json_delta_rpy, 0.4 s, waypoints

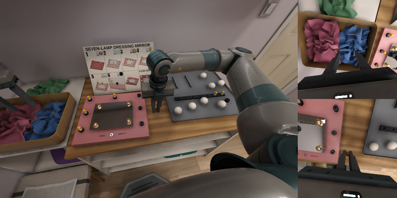R 432 -166 105, 1 -1 -100, -20 -98 1, 13. L 611 412 156, 0 0 -100, 12 -99 0, 60. Base. Head -19 49. Camera 129 -24 572, 62 -21 -76, -33 -95 0

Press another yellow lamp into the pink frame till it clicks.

{"right": {"position": {"x": -11.5, "y": 78.3, "z": -22.5}, "rotation": {"roll": 0.4, "pitch": 0.0, "yaw": 0.0}, "grip": 0.00}, "left": {"position": {"x": -0.2, "y": 0.7, "z": -0.5}, "rotation": {"roll": -0.1, "pitch": 0.0, "yaw": 0.0}}}
